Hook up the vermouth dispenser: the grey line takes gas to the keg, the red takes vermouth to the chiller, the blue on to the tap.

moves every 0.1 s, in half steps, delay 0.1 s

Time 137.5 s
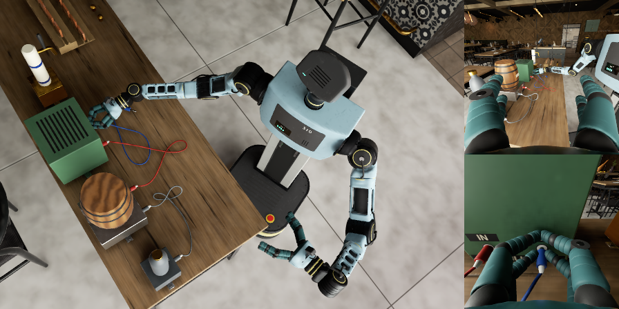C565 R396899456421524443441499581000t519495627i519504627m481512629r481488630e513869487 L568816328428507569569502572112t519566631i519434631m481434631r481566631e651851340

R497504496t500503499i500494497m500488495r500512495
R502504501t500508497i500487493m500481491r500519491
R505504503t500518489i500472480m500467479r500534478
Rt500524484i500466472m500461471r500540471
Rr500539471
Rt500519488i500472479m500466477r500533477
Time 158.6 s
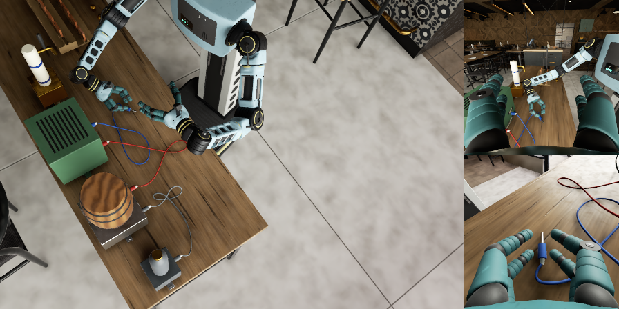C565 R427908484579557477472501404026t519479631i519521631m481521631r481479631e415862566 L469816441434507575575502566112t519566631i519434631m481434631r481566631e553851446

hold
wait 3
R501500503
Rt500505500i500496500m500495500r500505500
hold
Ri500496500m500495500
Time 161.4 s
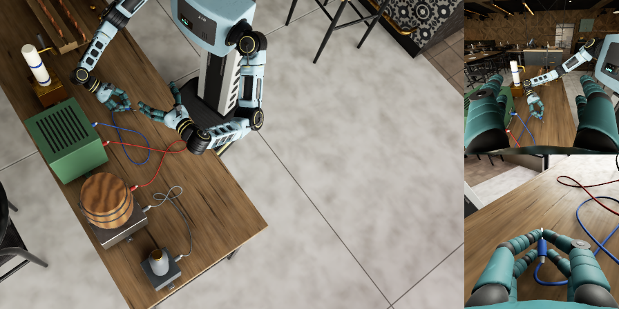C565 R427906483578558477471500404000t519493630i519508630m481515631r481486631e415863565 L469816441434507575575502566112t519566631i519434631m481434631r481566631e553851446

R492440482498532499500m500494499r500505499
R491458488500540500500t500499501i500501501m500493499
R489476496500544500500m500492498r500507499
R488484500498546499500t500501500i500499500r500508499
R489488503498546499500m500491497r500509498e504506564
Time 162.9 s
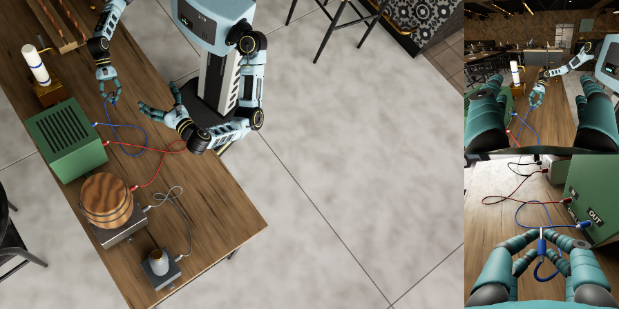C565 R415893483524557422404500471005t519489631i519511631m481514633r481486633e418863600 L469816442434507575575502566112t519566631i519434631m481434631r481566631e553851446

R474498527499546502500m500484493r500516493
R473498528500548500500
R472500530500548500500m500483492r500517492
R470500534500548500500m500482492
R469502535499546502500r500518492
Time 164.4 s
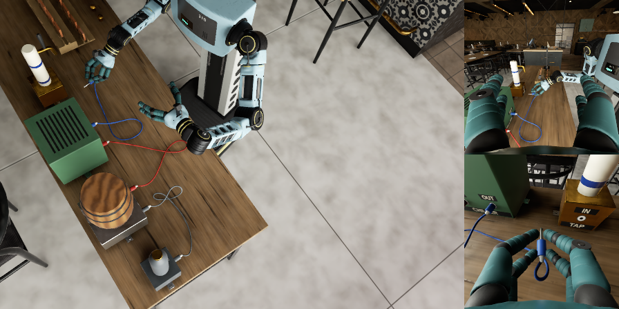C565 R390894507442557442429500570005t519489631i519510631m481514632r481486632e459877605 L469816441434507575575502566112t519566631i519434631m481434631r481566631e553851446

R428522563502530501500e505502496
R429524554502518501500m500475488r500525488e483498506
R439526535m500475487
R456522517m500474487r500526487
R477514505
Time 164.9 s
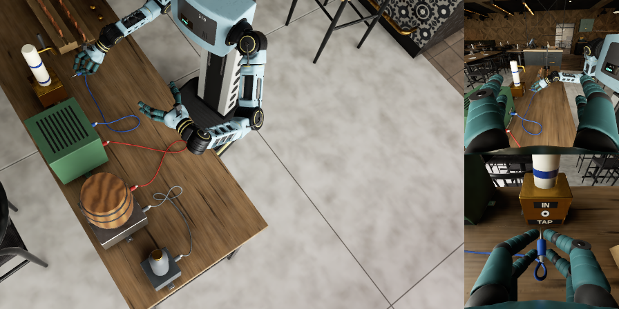C565 R375899519433557452442500581005t519489631i519510631m481513632r481487632e460877604 L469816442434507575575502566112t519566631i519434631m481434631r481566631e553851446

R490506501m500473486r500527487
Rr500527486
Rm500472486
Rm500472485r500528486
R500498500m500471485r500528485
R493498496r500529485
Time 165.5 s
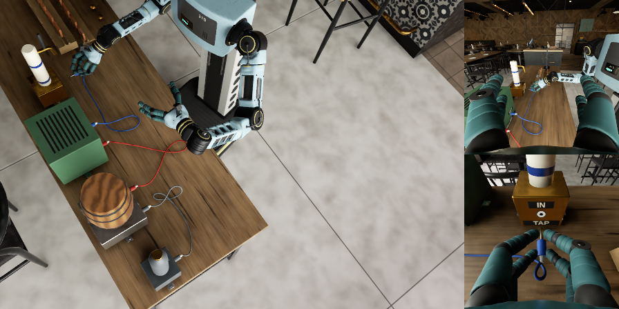C565 R373901519433557453442500582005t519489631i519510631m481513632r481487632e458877604 L469816442434507575575502566112t519566631i519434631m481434631r481566631e553851446

R485498490m500470484
R480498487500502500500r500530484
R481498485m500469483
R483498486r500531483
R483498489501502498500
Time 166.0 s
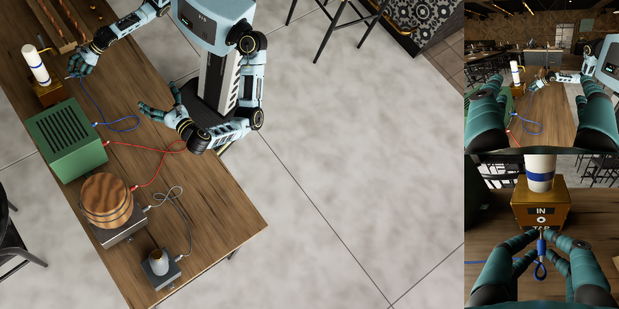C565 R369900516433557453443500582005t519489631i519510631m481513632r481487632e456878601 L469816442434507575575502566112t519566631i519434631m481434631r481566631e553851446

R483496489m500468482
R485498490r500532482
R485498490
R488498493m500467481r500533481
R488498493
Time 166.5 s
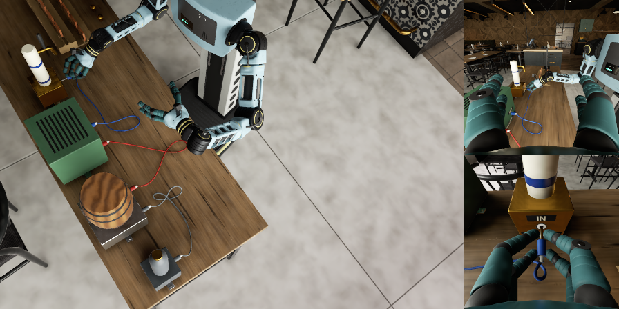C565 R366900514433558454444500583005t519489631i519510631m481513632r481487632e452879597 L469816442434507575575502566112t519566631i519434631m481434631r481566631e553851446

R490498494m500466480
Rr500534480
hold
Rm500465479r500535479
hold
Rm500464478
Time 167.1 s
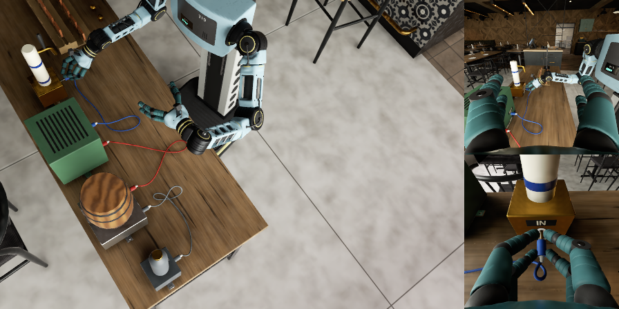C565 R364900513433558454443500582005t519489631i519510631m481513632r481487632e450879595 L469816442434507575575502566112t519566631i519434631m481434631r481566631e553851446

Rr500536478
R497500498
R493500496m500463477r500537477
R491498495
R491498495e486498497
R490500494
R486500492
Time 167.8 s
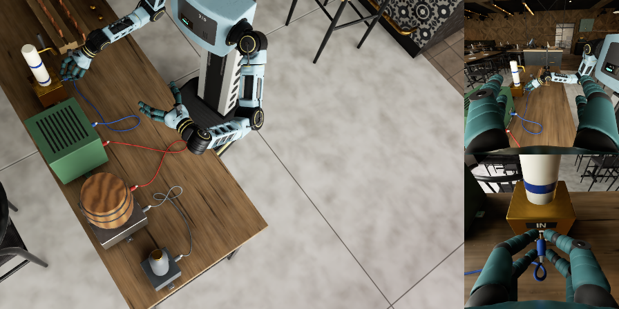C565 R363900512433558454443500582005t519489631i519510631m481513632r481487632e449879595 L469816442434507575575502566112t519566631i519434631m481434631r481566631e553851446

R486500492r500537476
R488500493498500503500m500463476
R490500494491500511500
R490502494485500519500
R488502493481500526500r500537476
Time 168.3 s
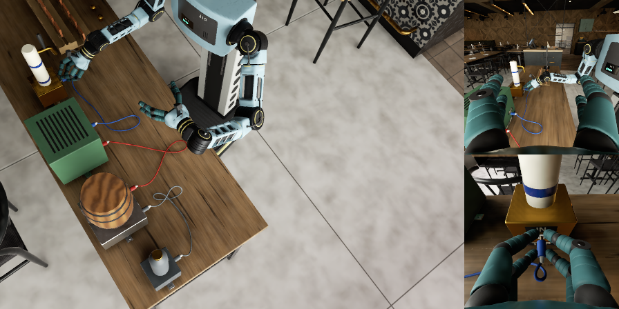C565 R361900511431555453443500582005t519489631i519510631m481513632r481487632e448879594 L469816442434507575575502566112t519566631i519434631m481434631r481566631e553851446

R488502493479500530500
R490500494478500531500
R491500495476500530500
R490500494481500526500m500463475
R489502491487500520500
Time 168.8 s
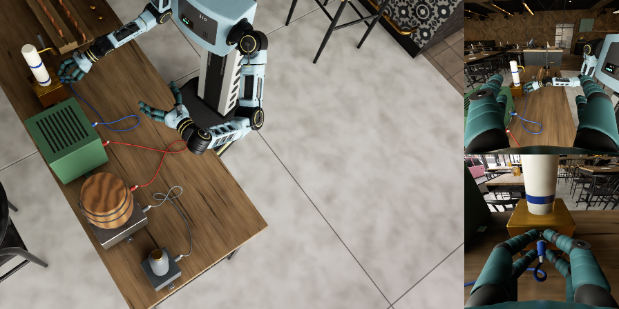C565 R360900510422532446443500582005t519490631i519510631m481513632r481487632e457881593 L469816442434507575575502566112t519566631i519434631m481434631r481566631e553851446

hold
Rr500537475
hold
Rr500537476
hold
R488500493
R492500498
R497500501m500462476
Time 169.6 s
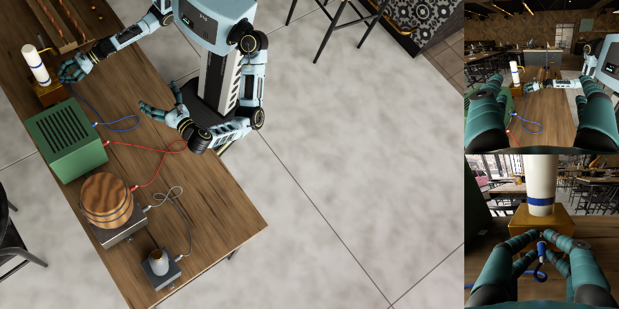C565 R360900510420526446443500582005t519489631i519510631m481513631r481488631e461881590 L469816442434507575575502566112t519566631i519434631m481434631r481566631e553851446

R501500503
R504500505
R506500506
Rt500505500i500495500m500478490r500521490
Rm500493497r500507497
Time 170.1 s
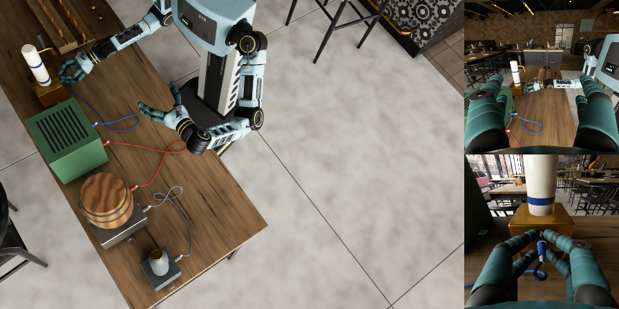C565 R360900510420525445443500582005t519489631i519510631m481513632r481487631e462881591 L469816441434507575575502566112t519566631i519434631m481434631r481566631e553851446

R503500504t500505500i500495500m500497499r500503499
R501500503t500503498i500496498m500492497r500508497
R500500500t500506496i500490494m500485494r500515494
Rt500501498i500495497m500490496r500510496
Rt500492500i500507499m500499498r500500498
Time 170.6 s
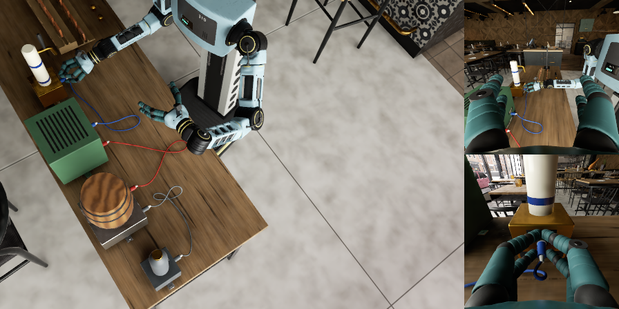C565 R361900510420525445443500582000t519494630i519506630m481514632r481486632e462881590 L469816441434507575575502566112t519566631i519434631m481434631r481566631e553851446

Rt500486501i500514501m500506499r500493499
Rt500487501i500514501m500507499r500493499
R501498503m500507500r500493500
Rm500503500r500497500
hold
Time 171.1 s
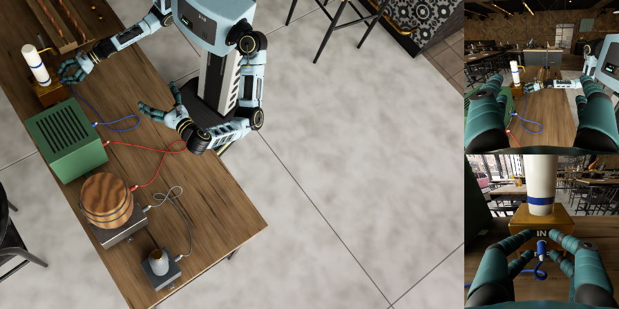C565 R361900510420525445443500582024t519480631i519519631m481521631r481479631e462881590 L469816442434507575575502566112t519566631i519434631m481434631r481566631e553851446

Ri500501500
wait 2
R510480506t500488500i500512500m500511500r500488500
R525460509501500498500e508496523
R547440510505500491500m500510500e510492535
R568428506511500483500i500505500e510492535
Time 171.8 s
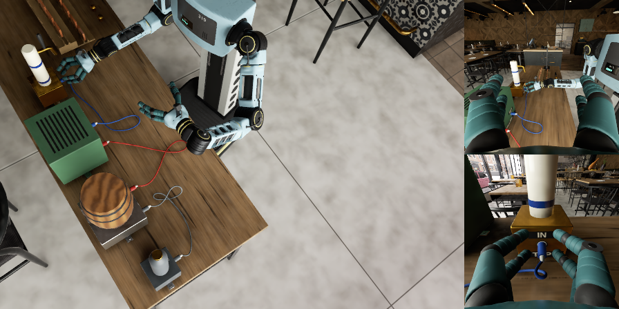C565 R362897511420525445443500582041t519471631i519528631m481528631r481472631e463881592 L469816441434507575575502566112t519566631i519434631m481434631r481566631e553851446

R590426495516500475500e513496518
R604432485521498470500
R614444476522498469500
R614454472520498472500
R605464471514498478500e531504453
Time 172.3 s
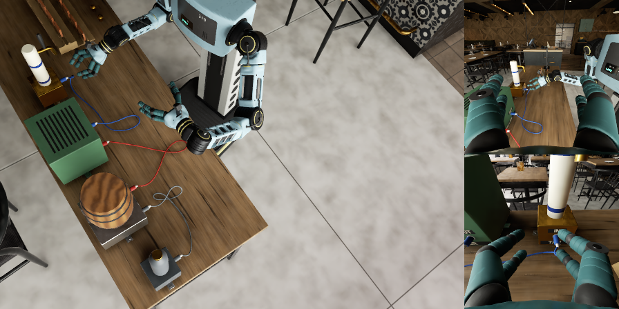C565 R382883509427545449443500582049t519467631i519533631m481533631r481467631e467880595 L469816442434507575575502566112t519566631i519434631m481434631r481566631e553851446

R592474473510500485500e529500464
R571484480506500490500
R550490484
R527494492
R513498498
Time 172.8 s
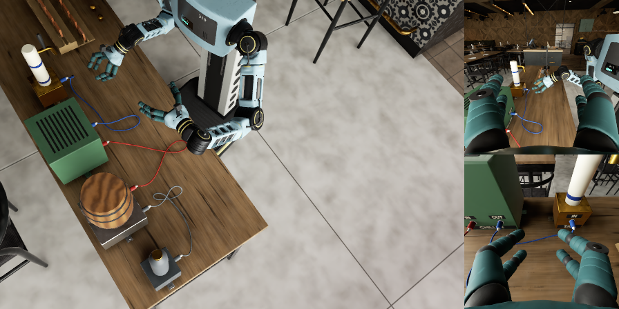C565 R401878503432557453443500582049t519467631i519533631m481533631r481467631e474880588 L469816441434507575575502566112t519566631i519434631m481434631r481566631e553851446

hold
hold
hold
hold
hold
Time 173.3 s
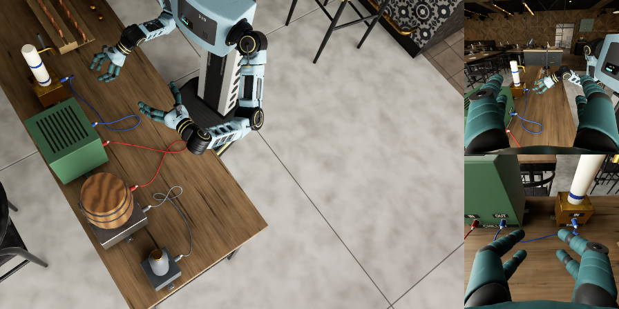C565 R402878503433557453443500582049t519467631i519533631m481533631r481467631e475880587 L469816441434507575575502566112t519566631i519434631m481434631r481566631e553851446

hold
hold
hold
hold
hold
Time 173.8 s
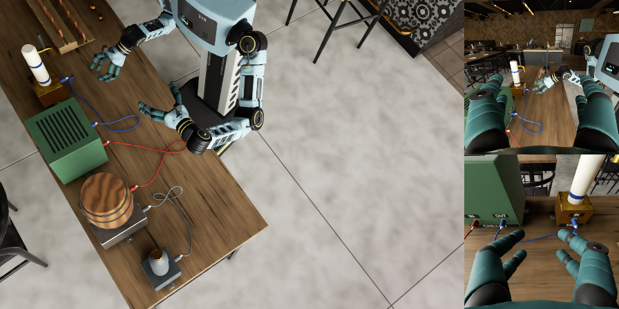C565 R402878503433557453443500582049t519467631i519533631m481533631r481467631e475880587 L469816441434507575575502566112t519566631i519434631m481434631r481566631e553851446

done
